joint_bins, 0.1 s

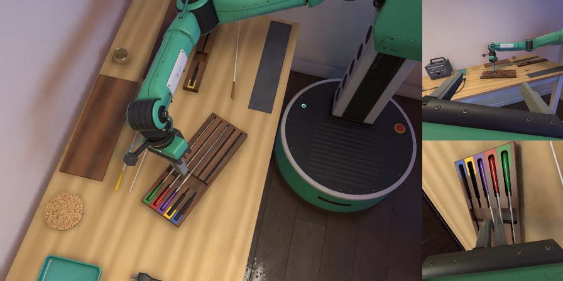R joints 39 67 -27 80 -88 91 23, 587 -550 52, 14 39 -91, -32 -85 -41, 7. L joints 57 13 -18 78 -69 85 -70, 662 43 307, -17 -98 -7, -93 18 -33, 110. Torso joints 585. Camera 1016 -390 1132, -44 -9 -90, -25 97 3

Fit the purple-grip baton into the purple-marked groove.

131 129 129 130 129 131 130 109 128 128 128 128 128 128 128 255 128
